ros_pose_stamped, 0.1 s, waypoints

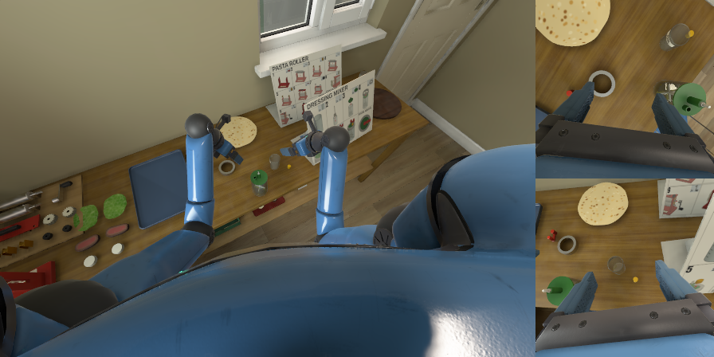R 509 -210 207, 58 27 -77, 42 -91 0, 94. L 545 41 173, 20 -25 -95, -77 -64 1, 94. Base. Camera 93 -14 782, 45 -10 -89, -22 -98 0
right_pose: {position: {x: 0.5090, y: -0.2104, z: 0.2069}, orientation: {x: -0.917, y: -0.204, z: -0.335, w: 0.072}}
right_gripper: {position: 0.0940}
left_pose: {position: {x: 0.5449, y: 0.0410, z: 0.1734}, orientation: {x: 0.894, y: -0.418, z: 0.145, w: 0.071}}
left_gripper: {position: 0.0935}
base: {forward: 0.0000, left: 0.0000, turn_left: 0.000}

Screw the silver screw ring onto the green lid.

right_pose: {position: {x: 0.5092, y: -0.2102, z: 0.2070}, orientation: {x: -0.917, y: -0.205, z: -0.334, w: 0.077}}
left_pose: {position: {x: 0.5748, y: 0.0656, z: 0.1122}, orientation: {x: 0.926, y: -0.373, z: 0.052, w: 0.027}}
base: {forward: 0.0000, left: 0.0005, turn_left: -0.001}
